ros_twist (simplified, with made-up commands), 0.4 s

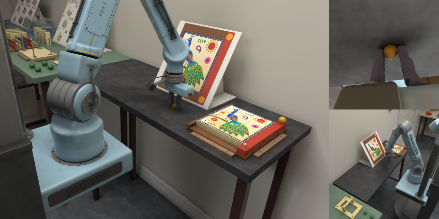R 405 -51 17, 0 -1 -100, 1 -100 1, 23. Base. Camera -249 -681 443, 63 64 -45, 73 -68 4

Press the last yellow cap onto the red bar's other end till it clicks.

twist: {linear: {x: 0.000, y: 0.000, z: -0.001}, angular: {x: 0.00, y: 0.00, z: 0.00}}
gripper: {position: 0.000}
cmd_vel: {linear: {x: 0.000, y: 0.000}, angular: {z: 0.000}}
